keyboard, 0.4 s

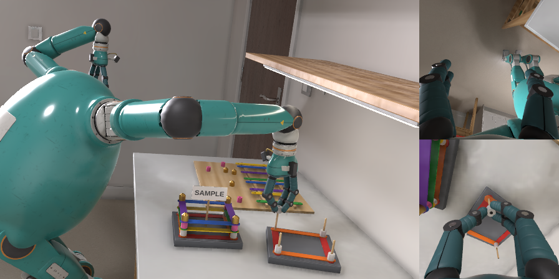R 230 445 1106, 5 100 3, 83 -6 56, 4, tips 0 -11 145, 12 10 147, -12 11 147. L -416 301 1816, 0 100 -1, 57 -1 -82, 126, tips 0 75 145, 12 -74 147, -12 -74 147. Base. Camera 537, 3 25 97, 99 -11 0

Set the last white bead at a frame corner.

R> f30 w1 x4
